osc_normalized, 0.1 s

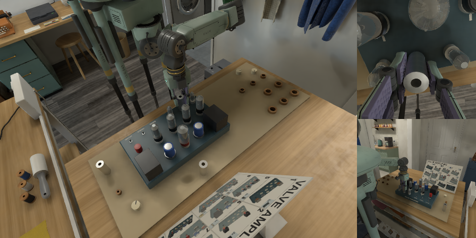R 511 -117 112, 0 0 -100, -38 -92 0, 27. Base. Camera 925 -458 655, -50 38 -77, 71 70 -12

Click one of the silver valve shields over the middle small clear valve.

[0.001, 0.000, -0.019, 0.000, 0.000, 0.000, 0.73, 0.000, 0.000, 0.000]
